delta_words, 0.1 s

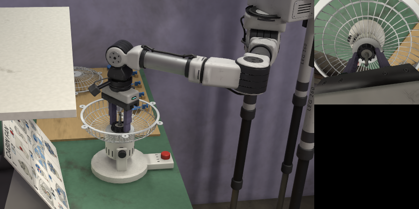R -80 774 1350, 1 100 -1, -73 1 68, 48. Base. Camera 930, 2 46 89, 100 -4 0

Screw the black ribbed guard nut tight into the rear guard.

R left 1 down 1 cw 31 close 12 B500500500
